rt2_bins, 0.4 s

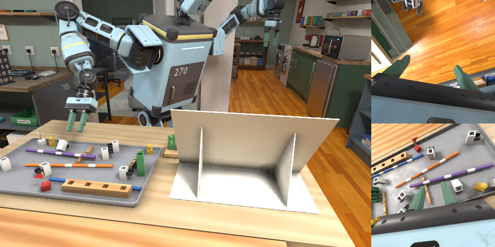R 89 -618 962, 36 -56 -75, -89 -46 -8, 39. L 347 430 1230, 0 0 -100, 0 100 0, 110. Base. Camera 943 -937 1339, -62 68 -40, 74 67 1

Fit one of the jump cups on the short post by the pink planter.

0 83 123 115 104 132 147 164 128 128 128 128 128 128 0 128 128 128
